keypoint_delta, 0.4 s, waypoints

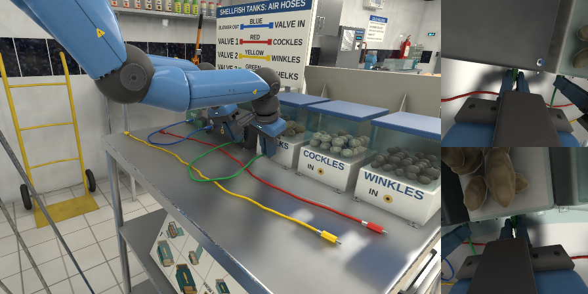R 148 283 727, 19 90 39, 60 20 -77, 13. L 61 282 838, 48 88 3, 59 -29 -76, 13. Base. Camera 324, 1 35 94, 100 -3 0

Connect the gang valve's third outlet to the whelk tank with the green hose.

R507500505512502492496497512 L506500505495503512510496492 B500500500
